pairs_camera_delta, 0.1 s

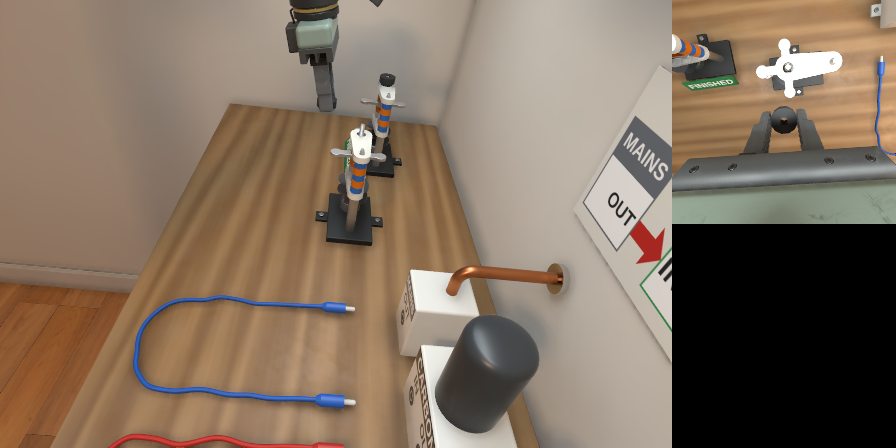R -14 -199 665, 10 77 63, -8 64 -77, 30. Base. Camera 493, 10 -76 -64

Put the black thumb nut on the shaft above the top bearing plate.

position x=+39 y=+0 z=-12 rotation rx=+1.3 ry=-10.2 rz=-8.7 grip=-30 | base forward=+0 left=+0 turn_left=+0.0
